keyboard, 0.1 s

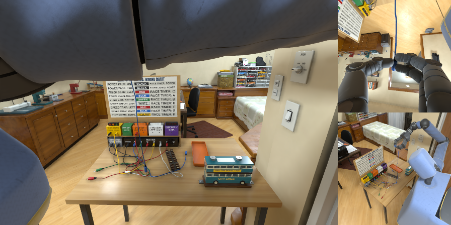R -181 -152 587, -76 61 23, -30 -1 -95, 3, tips 0 -14 159, 15 10 159, -15 13 161. Base. Camera 556, -1 31 95, 100 2 0

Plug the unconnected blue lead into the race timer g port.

> x2
